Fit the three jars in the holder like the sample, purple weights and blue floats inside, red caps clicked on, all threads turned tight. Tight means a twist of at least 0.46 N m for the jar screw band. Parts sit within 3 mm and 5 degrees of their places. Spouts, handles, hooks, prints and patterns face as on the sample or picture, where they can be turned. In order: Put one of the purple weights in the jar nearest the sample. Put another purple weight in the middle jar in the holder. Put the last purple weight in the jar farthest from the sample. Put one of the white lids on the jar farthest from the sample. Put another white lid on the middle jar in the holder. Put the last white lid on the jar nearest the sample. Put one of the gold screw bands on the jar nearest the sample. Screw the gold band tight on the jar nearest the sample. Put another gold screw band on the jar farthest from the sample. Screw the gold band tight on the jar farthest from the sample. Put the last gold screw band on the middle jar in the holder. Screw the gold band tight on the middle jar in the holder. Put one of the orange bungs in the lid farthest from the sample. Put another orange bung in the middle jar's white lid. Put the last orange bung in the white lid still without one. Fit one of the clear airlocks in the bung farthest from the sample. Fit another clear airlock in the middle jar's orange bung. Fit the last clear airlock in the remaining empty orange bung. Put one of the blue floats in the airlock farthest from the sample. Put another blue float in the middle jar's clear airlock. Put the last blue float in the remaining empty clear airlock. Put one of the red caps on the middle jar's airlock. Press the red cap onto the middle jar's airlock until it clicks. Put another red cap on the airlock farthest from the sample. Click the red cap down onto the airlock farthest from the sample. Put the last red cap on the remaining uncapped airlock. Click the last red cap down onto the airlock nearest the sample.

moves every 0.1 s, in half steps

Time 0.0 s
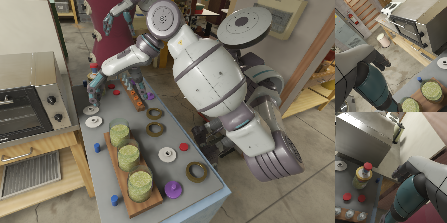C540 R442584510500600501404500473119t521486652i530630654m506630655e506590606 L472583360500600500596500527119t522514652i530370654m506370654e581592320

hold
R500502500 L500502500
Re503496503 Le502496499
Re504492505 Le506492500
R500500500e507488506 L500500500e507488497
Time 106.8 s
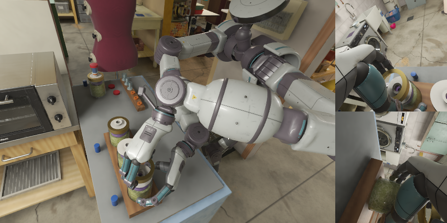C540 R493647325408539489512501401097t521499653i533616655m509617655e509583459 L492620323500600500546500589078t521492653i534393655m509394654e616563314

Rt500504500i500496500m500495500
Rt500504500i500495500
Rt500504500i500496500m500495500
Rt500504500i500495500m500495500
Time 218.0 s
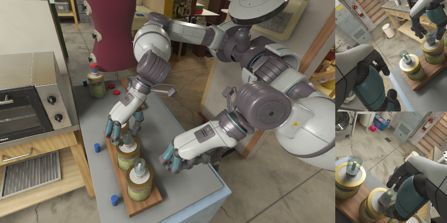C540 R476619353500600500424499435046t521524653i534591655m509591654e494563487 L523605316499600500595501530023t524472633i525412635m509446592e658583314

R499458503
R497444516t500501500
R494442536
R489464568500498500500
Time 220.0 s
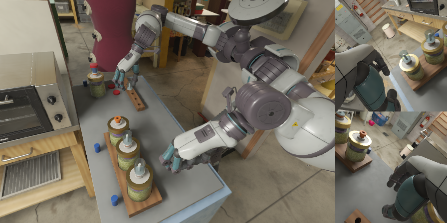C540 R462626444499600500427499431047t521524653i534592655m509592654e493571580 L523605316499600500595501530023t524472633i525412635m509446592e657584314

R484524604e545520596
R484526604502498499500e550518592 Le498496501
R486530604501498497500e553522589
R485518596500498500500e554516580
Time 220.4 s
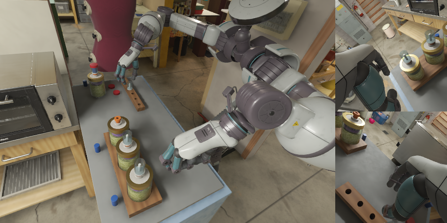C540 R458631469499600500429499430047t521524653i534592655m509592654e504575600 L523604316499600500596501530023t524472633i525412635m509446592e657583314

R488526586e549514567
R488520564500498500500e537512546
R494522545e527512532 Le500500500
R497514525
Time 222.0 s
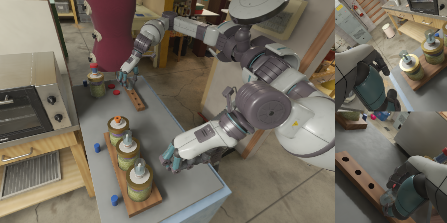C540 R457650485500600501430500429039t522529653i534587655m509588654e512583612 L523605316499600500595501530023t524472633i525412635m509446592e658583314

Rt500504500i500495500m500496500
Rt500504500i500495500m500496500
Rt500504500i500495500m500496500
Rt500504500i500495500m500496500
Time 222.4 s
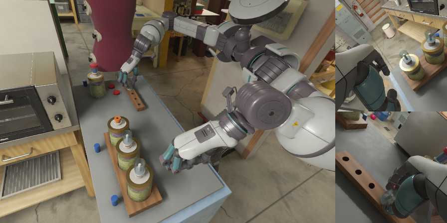C540 R457650485500600501430500429030t522532653i534582655m509583654e512584612 L523605316499600500595501530023t524472633i525412635m509446592e658583314

Rt500504500i500495500m500496500
Rt500499500i499500500m500496500
Rm500496501
Rt500506499i499496499m500499500
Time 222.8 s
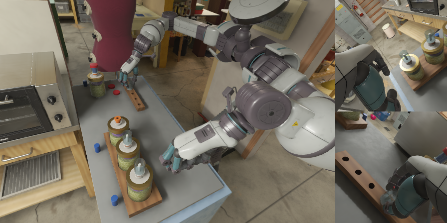C540 R457650485500600501430500429028t522531654i533581655m509579655e512584612 L523605316499600500595501530023t524472633i525412635m509446592e658583314

Rt501518496i499490498m500495498
Rt501520495m500495497
R500500500499500498500t502521494i499490497m499493496
Rt502521494i498489496m499492496
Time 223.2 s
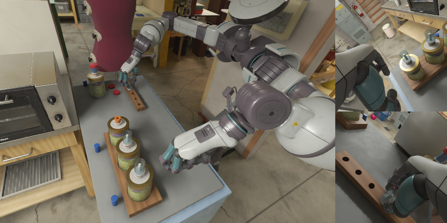C540 R457650485500600501430500429024t522535653i534580655m509580654e512584612 L523605316499600500595501530023t524472633i525412635m509446592e658583314

Ri498488496
R500498500
R500486500m500492497
R499472498e501482502
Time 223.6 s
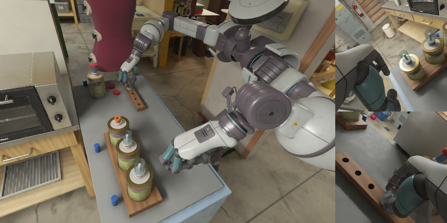C540 R457648485501600500430501429024t522535653i534580655m509579654e512583612 L523605316499600500595501530023t524472633i525412635m509446592e658583314

R499454496
R500442489
R502440461
R506450430
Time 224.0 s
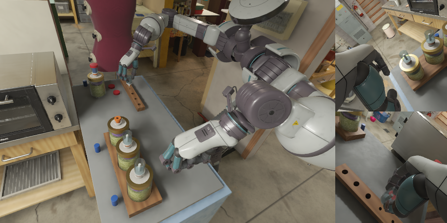C540 R458636479500600500430500429024t522535653i534580655m509580654e511578609 L523605316499600500595501530023t524472633i525412635m509446592e658583314

R504458409e447474428
R505464400500498500500e447474422
R505466400e449476415
R508464401e453476415
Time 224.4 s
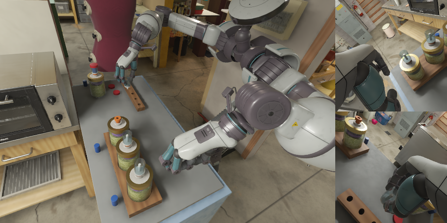C540 R459628458501600501430501428024t522535653i534580655m509580654e499573592 L523605316500600500595500530023t524472633i525412635m509446592e657583314

R508464401e458474411 Le500500500
R507464399501498502500e460472410
R505464400
R506468402
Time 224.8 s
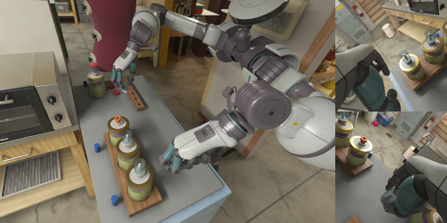C540 R460621436500600501431501428024t522535653i534580655m509580654e491567572 L523605316500600500595500530023t524472633i525412635m509446592e657583314

R505464400498498501500
R508464401
R508464401t502522494e485474403
R506464402i498488497e490472405
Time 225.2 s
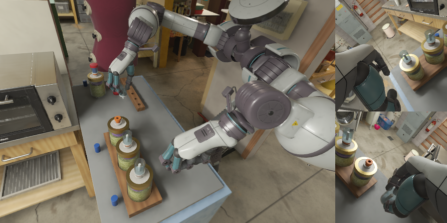C540 R461613415500600501431501427024t522535653i534580655m509580654e486563551 L523605316499600500595501530023t524472633i525412635m509446592e658583314

R506464402t502523493i498487496m500491497e494478404
R506468402500498500500t503526491i498485495m500489496e497482403
R506468404t503528490i498483494m500488495e502482403
R507472410i498484495e505484412
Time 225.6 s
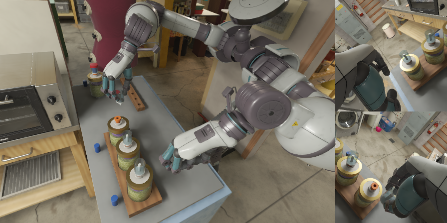C540 R463605393501600502432502427023t522536653i534579655m509580654e486558530 L523605316499600500595500530023t524472633i525412635m509446592e657583314

R505488423e506494425
R502498437t503528491i497484495e506500442
R501508457e504504460
R501512474t502525492i497485495m499489496e502508476
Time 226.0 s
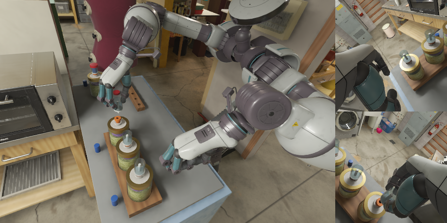C540 R463605381500600502432501427024t522536653i534580655m509580654e487557516 L523605316499600500595501530023t524472633i525412635m509446592e658583314

R500508489t502522494i498486496m499491497e500504496
R501504497498498501500t502519494i498488496m499492497
hold
Rt502520494
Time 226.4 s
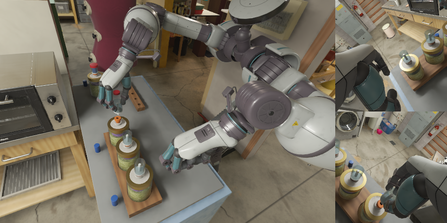C540 R463606380500600501432501426024t522535653i534579655m509579654e487558515 L523605316499600500595501530023t524472633i525412635m509446592e658583314

hold
R496506501497500499500
R495516504
R496522506497502499500
R497524503
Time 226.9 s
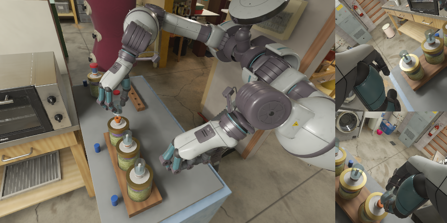C540 R463608381501600500432500426024t522535653i534579654m509579654e486560516 L523605316499600500595501530023t524472633i525412635m509446592e658583314

R498522501498500501500
R500516500
R500508500
hold
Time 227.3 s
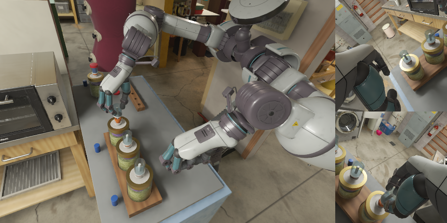C540 R463612381500600498432499427024t522535653i534579654m509579654e486562517 L523605316499600500595501530023t524472633i525412635m509446592e658583314

Rt502523493i498486496m500491497
Rt503526492i498485495m500490496
Rt504532489i498482494m500487495
R500510500t504535487i497480493m499485494
R500518500t504536487
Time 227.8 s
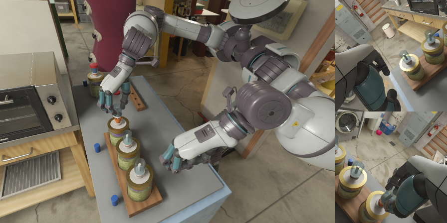C540 R463613381500600498432499427023t522536653i534579654m509579654e486562517 L523605316499600500595501530023t524472633i525412635m509446592e658583314

R500524500
R500526500
R500528500
R500528500
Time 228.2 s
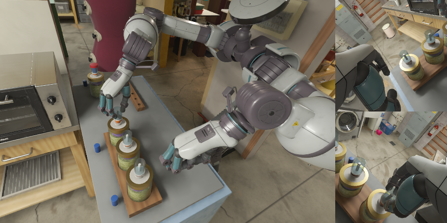C540 R463617381500600498432499427023t522536653i534579654m508579654e485564517 L523605316499600500595501530023t524472633i525412635m509446592e658583314

R500528500
R498532501
R497538499
R497542499
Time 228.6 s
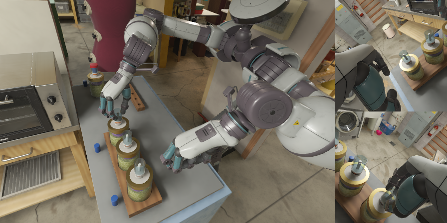C540 R463619381500600498432498427023t522536653i534579654m508579653e485566517 L523605316499600500595501530023t524472633i525412635m509446592e658583314

hold
hold
R497534499
hold
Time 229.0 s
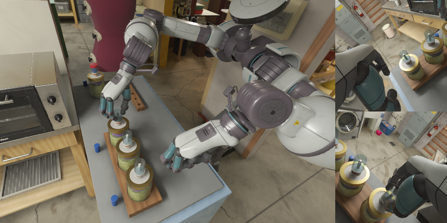C540 R463620381500600497432498427023t522536653i534579654m508579653e485566517 L523605316499600500595501530023t524472633i525412635m509446592e658583314

Li500500501
Lt500502504i499495507m499500505
Lt500513515i501483517m499498525
Lt501529520i502468518m498472551
Lt498534514i505467510m500433554
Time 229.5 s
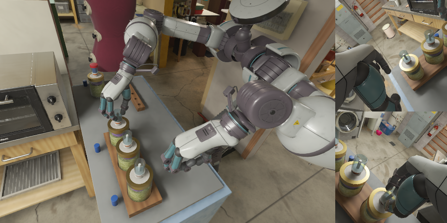C540 R463620381500600497432498427023t522536653i534579654m508579653e485566517 L523605316499600500595501530048t525486648i525392652m507442621e658583314

Lt498527504i506482502m501436534
Lt497513499i507493499m503452510
Lt498506498i505497499m502479500
Lt499503499
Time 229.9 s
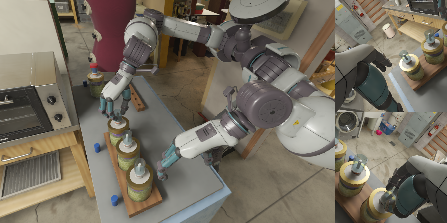C540 R463620381500600497432498427023t522536653i534579654m508579653e485566517 L523605316499600500595501530117t522512653i532373654m509376655e658583314

hold
Li500499500
hold
hold
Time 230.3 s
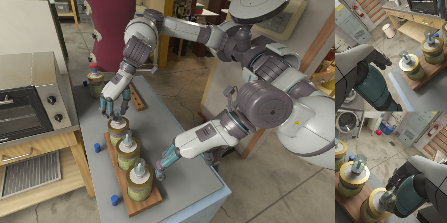C540 R463620381500600497432498427023t522536653i534579654m508579653e485566517 L523604316499600500595501530119t521514652i534370653m509370655e658583314

R498516501t503533488i498483495m500486495 L484504497502510499500t500495502i500504501
R498504501t501515496i499492498m500494498 L469504497502518499500t500491502i500507501m500504500
R497502499t500499500i499500500m500499500 L462504495500522500500t500489501i500510501m500507500
Ri499500500m500500499 L461500498500524500500t500489500i500510500m500510500
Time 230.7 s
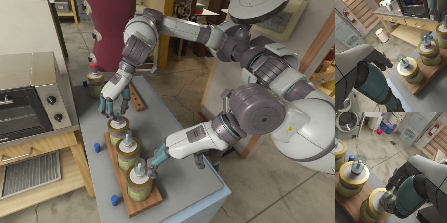C540 R462619381500600498432499427025t522534653i534580655m508579654e485566517 L518605316500600501598500519111t521507653i534378655m509374655e654581313

Ri500501500m500501500 L463500499500526500500t500491500i500510500m500511500
Rt500501500 L463500499500526500500i500510500m500511500
Rt500499500i500502500m500502500 L463502497500524500500i500510500m500511500
Rt500494500i500505500m500506500 L461502498500524500500t500500498i500511500m500511500
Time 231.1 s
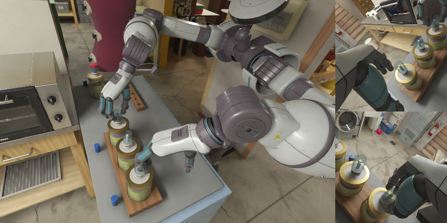C540 R463619381500600498432499427029t522533653i534582655m508582654e485566517 L509605315500600501600500498086t522497654i534392655m509389655e646577312

R500500500t500490499i500510499m500512500 L463502499501526502500t500496499i500511500m500511500
R500494500t500491500i500510500 L463500499501526502500t500492500i500511500m500511500
R500476500t500495500i500506500m500505501 L463502499500524500500t500490500i500511500m500511500
R500458500t500499500 L463502499500524500500t500489500i500511500m500511500
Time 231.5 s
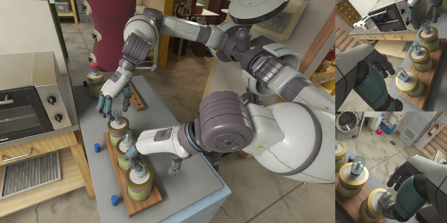C540 R462616381500600498432499427048t521524653i534592655m509592654e485565517 L501605315500600501598500478064t522489653i534406655m509403655e637573312

R500442500 L463500499500524500500t500489500i500505500m500511500
R502436499i500499500 L463502499500526500500t500489500i500505500m500505500
R501438502 L463504499499526503500t500489500i500503500m500505500
R501452502502500499500 L463508499499524503500t500494500i500501500m500501500
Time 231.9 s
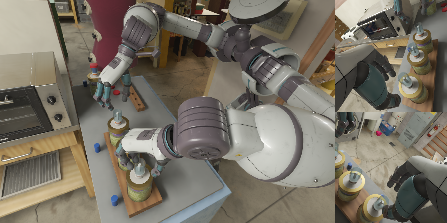C540 R463603381500600498432499427047t522524653i534592655m509592655e487559517 L493606314499600500592501460043t522475653i534413655m509412655e627571312

R499474503 L461512500500524500500t500498499i500503499m500504499
R500492500 L461520500500524500500t499500500i500501500m500502500
L461534500500524500500t500497500
L463548499500526500500t500498500
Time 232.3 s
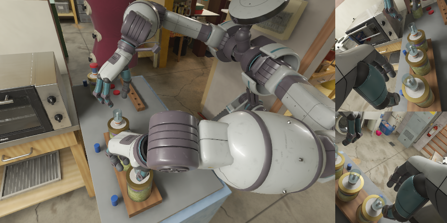C540 R463601381501600499432500427047t522524653i534591655m509592655e487557516 L486610315499600500584501446040t521474653i534414655m509414654e615570313

L463558497500526500500t501494499i500503499m500503499
L465564498500524500500t500498500i500500499m500499500
L468570499500522500500t500498500i500501500m500501500
L470570499500520500500i500498501m500498501e450516510
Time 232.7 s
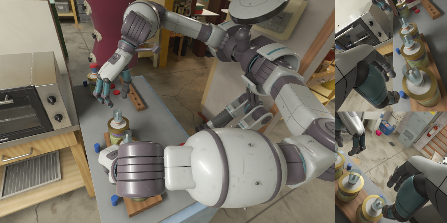C540 R463601381501600499432500427047t522524653i534591655m509592655e487557516 L478623314500600501572501431035t522470653i534415654m509414654e603574315

Re503492501 L472566500500518500500m500499500e452514514
R500500500 L477562500498514501500e459520509
L482556498498512501500e465518509
L486548497500510500500
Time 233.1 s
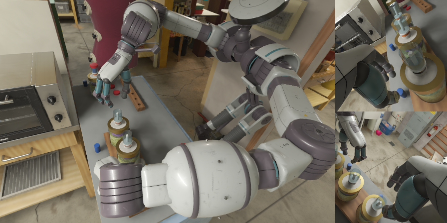C540 R462601381500600499432500427047t522524653i534591655m509592655e487556516 L473638314500600501563501422036t522470653i534414655m509414654e594578317

L487538500500508500500
L494534500
L496516500498502501500
hold
